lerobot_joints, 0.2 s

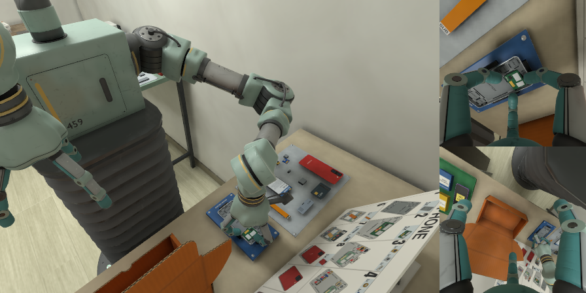R joints 151 27 -126 131 -66 71 145, 313 -120 298, 0 0 -100, 0 100 0, 142, tips 0 -82 147, 71 41 147, -71 41 147. L joints 66 37 -77 104 -147 114 27, 474 171 16, 0 0 -100, 100 -2 0, 40, tips 0 28 132, 25 -14 133, -25 -14 133. Torso joints 398. Base. Camera 684 -86 608, -57 48 -66, 67 75 -4
{"right_j1.pos": 150.6, "right_j2.pos": 26.5, "right_j3.pos": -125.9, "right_j4.pos": 131.3, "right_j5.pos": -65.7, "right_j6.pos": 71.0, "right_j7.pos": 145.2, "right_grip.pos": 100, "right_thumb_x.pos": 0.0, "right_thumb_y.pos": -81.8, "right_thumb_z.pos": 146.7, "right_index_x.pos": 70.7, "right_index_y.pos": 40.8, "right_index_z.pos": 146.7, "right_middle_x.pos": -70.7, "right_middle_y.pos": 40.8, "right_middle_z.pos": 146.7, "left_j1.pos": 66.0, "left_j2.pos": 36.6, "left_j3.pos": -76.9, "left_j4.pos": 104.4, "left_j5.pos": -146.6, "left_j6.pos": 113.6, "left_j7.pos": 26.5, "left_grip.pos": 28, "left_thumb_x.pos": 0.0, "left_thumb_y.pos": 28.5, "left_thumb_z.pos": 132.2, "left_index_x.pos": 24.5, "left_index_y.pos": -13.9, "left_index_z.pos": 132.6, "left_middle_x.pos": -24.5, "left_middle_y.pos": -13.6, "left_middle_z.pos": 132.6, "t1.pos": 398.3, "forward.pos": 0.0, "left.pos": 0.0, "turn_left.pos": 0.0}

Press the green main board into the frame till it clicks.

{"right_j1.pos": 150.6, "right_j2.pos": 26.5, "right_j3.pos": -125.9, "right_j4.pos": 131.3, "right_j5.pos": -65.7, "right_j6.pos": 71.0, "right_j7.pos": 145.2, "right_grip.pos": 100, "right_thumb_x.pos": 0.0, "right_thumb_y.pos": -81.8, "right_thumb_z.pos": 146.7, "right_index_x.pos": 70.7, "right_index_y.pos": 40.8, "right_index_z.pos": 146.8, "right_middle_x.pos": -70.7, "right_middle_y.pos": 40.8, "right_middle_z.pos": 146.8, "left_j1.pos": 66.3, "left_j2.pos": 36.7, "left_j3.pos": -76.8, "left_j4.pos": 104.6, "left_j5.pos": -146.4, "left_j6.pos": 113.8, "left_j7.pos": 26.5, "left_grip.pos": 30, "left_thumb_x.pos": 0.0, "left_thumb_y.pos": 30.3, "left_thumb_z.pos": 132.7, "left_index_x.pos": 26.4, "left_index_y.pos": -15.1, "left_index_z.pos": 133.1, "left_middle_x.pos": -26.5, "left_middle_y.pos": -15.4, "left_middle_z.pos": 133.1, "t1.pos": 398.3, "forward.pos": 0.1, "left.pos": -0.1, "turn_left.pos": 0.0}
